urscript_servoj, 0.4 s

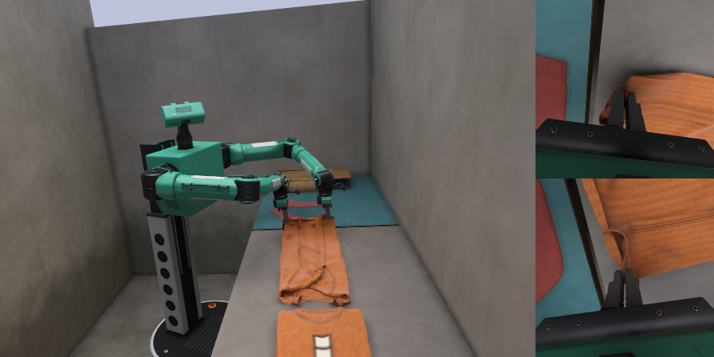R joints 87 -12 -102 87 79 -73 81, 442 236 89, 11 11 -99, 36 -93 -6, 5. L joints 88 48 -102 92 -96 79 -113, 635 314 91, 3 8 -100, 37 -93 -7, 4. Torso joints 639. Base. Camera 1229 -1404 840, -45 85 -28, 89 45 -8
servoj([1.5118, -0.2039, -1.7830, 1.5270, 1.3808, -1.2780, 1.4147]) # right
rq_move(244) # right
servoj([1.5443, 0.8324, -1.7834, 1.6042, -1.6840, 1.3758, -1.9719]) # left
rq_move(245) # left
set_torso([0.639])
set_base([0.000, 0.000, 0.0000])

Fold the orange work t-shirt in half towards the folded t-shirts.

servoj([1.5721, -0.1028, -1.7126, 1.6208, 1.4418, -1.2802, 1.3911]) # right
rq_move(254) # right
servoj([1.6183, 0.7558, -1.7667, 1.5659, -1.6429, 1.5013, -1.9531]) # left
rq_move(254) # left
set_torso([0.638])
